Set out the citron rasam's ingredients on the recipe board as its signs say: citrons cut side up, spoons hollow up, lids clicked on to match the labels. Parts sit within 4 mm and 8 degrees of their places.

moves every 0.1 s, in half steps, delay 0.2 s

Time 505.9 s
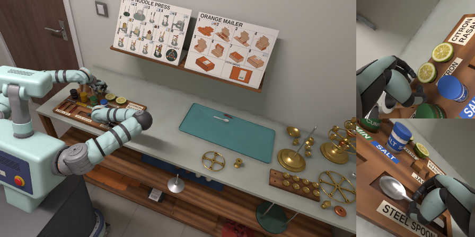C545 R421763489493600503546500589000t514528591i516544592m505538554e474693432 L400740534499600500449499414011t515477591i514444592m505463562e315701501

hold
Rt501504499i500497498
Rt500501499i500499499
Rt500499500i500501500
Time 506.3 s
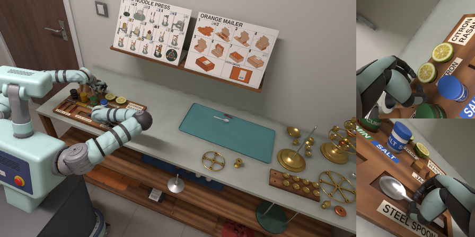C545 R421763489493600503546500589000t514528591i516544592m505538554e474693432 L400740534499600500449499414011t515477591i514444592m505463562e315701501

Rt500499500i500502500
Rt500498500i500503500
R499494498t500497500i500503500
R499478498t500494500i500508500m500500501
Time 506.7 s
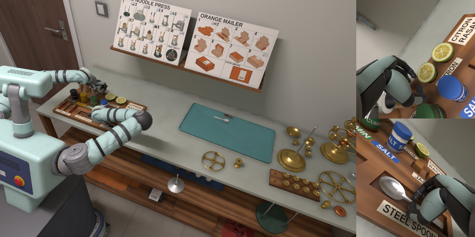C545 R421763489493600503546500589003t514527591i516546592m505538555e474693432 L400740534499600500449499414011t515477591i514444592m505463562e315701501

R506462501t500496500i499508500m500499504
R529456515499500498500t500499500m500499506
R556460528498498497500t500502500m500499506
R574472535498496497500
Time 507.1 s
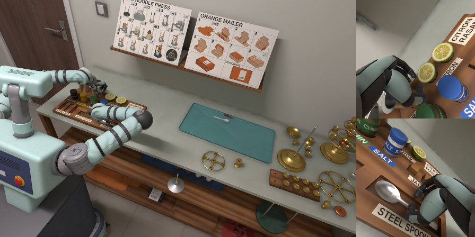C545 R425756492494600503546500589010t514523591i515554592m505537559e475689430 L400740534499600500449499414011t515477591i514444592m505463562e315701501

R580484541499496496500m500500502
R582490542498498494500
R582490542498498494500
R579490539499498496500m500500501
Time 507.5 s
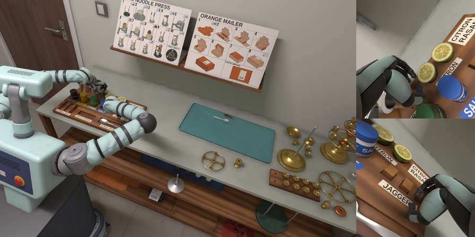C545 R441753500497600501544501590008t514524591i515555592m505536562e480689423 L400740534499600500449499414011t515477591i514444592m505463562e315701501

R575492537499498496500e502506499
R563494530e499506503
R546494523501498497500e497506507
R524494511
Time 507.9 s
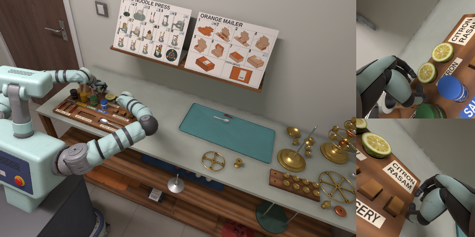C545 R459752509499600500543501590008t514525591i515555592m505536563e481690422 L400740534499600500449499414011t515477591i514444592m505463562e315701501

L499496498
hold
hold
hold
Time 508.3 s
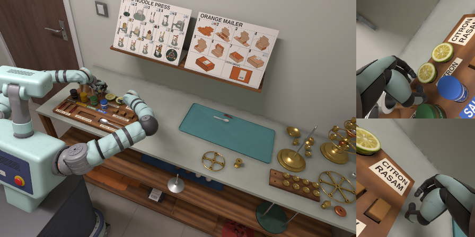C545 R461752510500600500542500591008t514525591i515555592m505536563e481690422 L400740534499600500449499414011t515477591i514444592m505463562e315701501

hold
hold
R494496499
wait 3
B501498500
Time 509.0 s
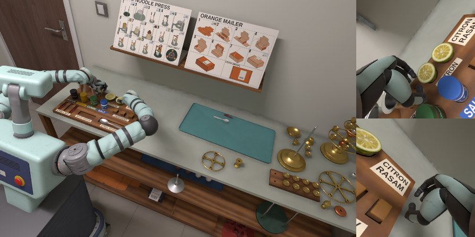C545 R460752510500600500542500591008t514525591i515555592m505536563e481690422 L400740534499600500449499414011t515477591i514444592m505463562e315701501

B503493500
B505485500
B508477500
B512470500
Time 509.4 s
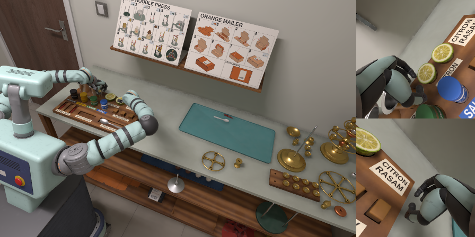C545 R462751510500600500542500591008t514525591i515555592m505536563e484690422 L402740534499600500449500414011t515477591i514444592m505463562e318701501

B514463501
B516457501
B519451500
B521446500
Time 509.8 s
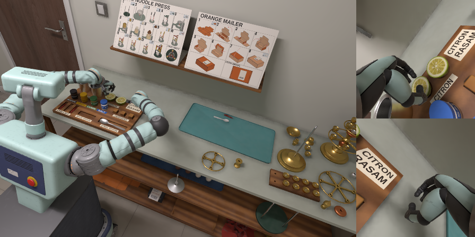C545 R477752510500600500542500591008t514525591i515555592m505536563e501690422 L417740534499600500449499414011t515477591i514444592m505463562e335701500

B522442501
B523439501
B524437500
B524435500
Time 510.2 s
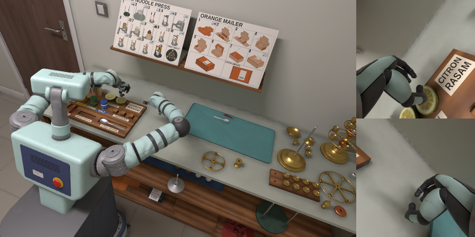C545 R507752510500600500542500591008t514525591i515555592m505536563e528690422 L447740534499600500449499414011t515477591i514444592m505463562e362701500

B524435501
B524436501
B524438500
B523440500
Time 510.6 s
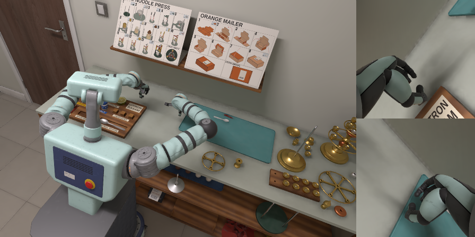C545 R534752510500600500542500591008t514525591i515555592m505536563e558690422 L474740534499600500449499414011t515477591i514444592m505463562e392701500

B521443501
B520448501
B518453500
B515459500
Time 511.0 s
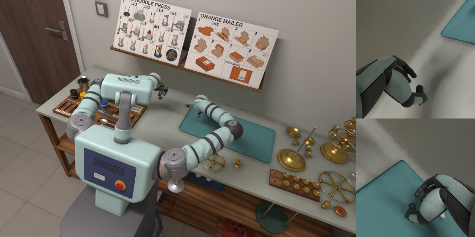C545 R562752510500600500541500591008t514525591i515555592m505536563e585690422 L502740534498600500450499414011t515477591i514444592m505463562e419701500

B513465500
B511472500
B508480500
B504488500
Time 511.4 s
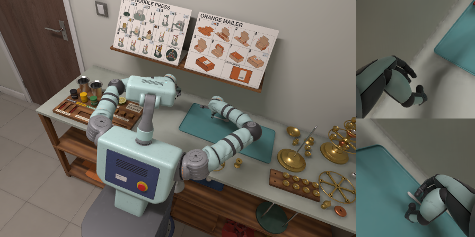C545 R582752510500600500541500591008t514525591i515555592m505536563e602690422 L522740533499600500450499414011t515477591i514444592m505463562e436701500

hold
hold
hold
hold
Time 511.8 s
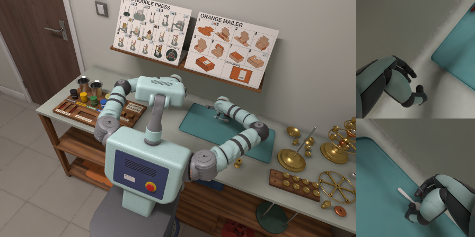C545 R585752510500600500541500591008t514525591i515555592m505536563e605690422 L525740533499600500449499414011t515477591i514444592m505463562e439701499

hold
hold
hold
hold
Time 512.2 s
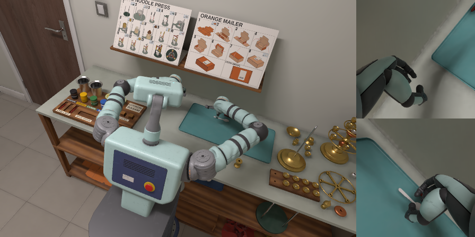C545 R585752510500600500541500591008t514525591i515555592m505536563e605690422 L525740533499600500449499414011t515477591i514444592m505463562e439701499

R510500512
R524504530
R529504536
R525504531
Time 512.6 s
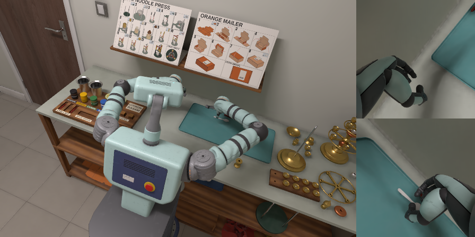C545 R586752512500600500541500591008t514525591i515555592m505536563e605691424 L524740533499600500450499414011t515477591i514444592m505463562e439701499

R514500517
R505496504
R499496498
hold
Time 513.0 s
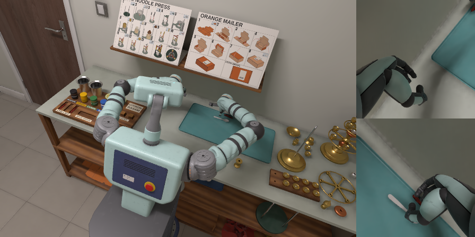C545 R591753518500600500541500591008t514525591i515555592m505536563e603693426 L524740533499600500449499414011t515477591i514444592m505463562e439701499

R498500497
R499518498502502499500
R501538497502504499500
R501546497
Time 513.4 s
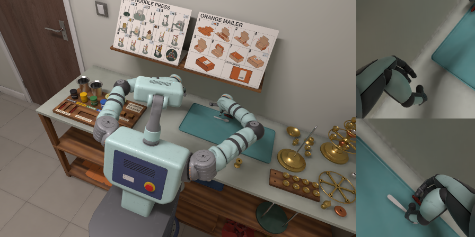C545 R591755518500600500542500591008t514525591i515555592m505536563e603694426 L524740533499600500450499414011t515477591i514444592m505463562e439701499

R499542498500502500500
R498530497
R498516497t501502500i500497500
R498506497t500504500i500495500
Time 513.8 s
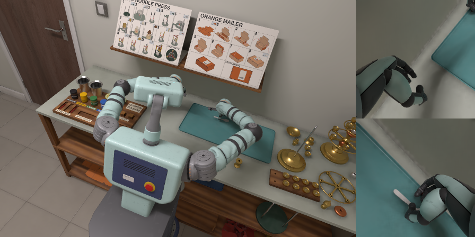C545 R591764518500600500544500590008t514525591i515555592m505536563e603699428 L524740533499600500449499414011t515477591i514444592m505463562e439701499

Ri500495500
Ri500495500
Ri500495500
Rt501501500i501495500
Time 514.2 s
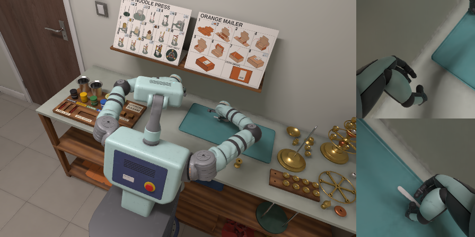C545 R591766518500600500544500590003t514528591i515550592m505536563e603700428 L524740533499600500450499414011t515477591i514444592m505463562e439701499

Rt501503500i501495500
Rt500504499i500495499
Rt500504499i500497499
Rt500502498m500500499
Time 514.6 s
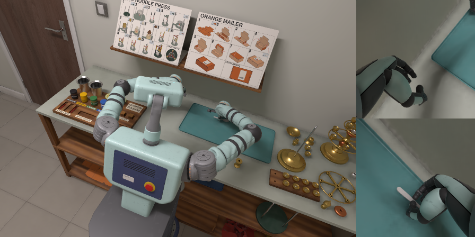C545 R591766518500600500544500590000t515530591i516545593m505536563e603700428 L524740533499600500450499414011t515477591i514444592m505463562e439701499

Rt501504497i501495497m500500497
hold
Rt500505498m500500497
Ri501495497m500500497
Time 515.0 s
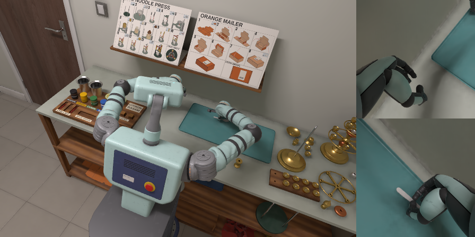C545 R591766518500600500544500590000t515529591i516545592m505536560e603700428 L524740533499600500450499414011t515477591i514444592m505463562e439701499

hold
hold
R493478497500496500500m500500497
R485460495500490500500
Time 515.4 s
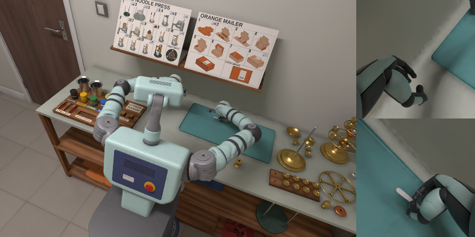C545 R591766518500600500544500590000t514529591i516545592m505536558e603700428 L524740533499600500449499414011t515477591i514444592m505463562e439701499

R460462486500472500500e504480492
R434474476500454500500
R425480473500442500500
R426484475500438500500
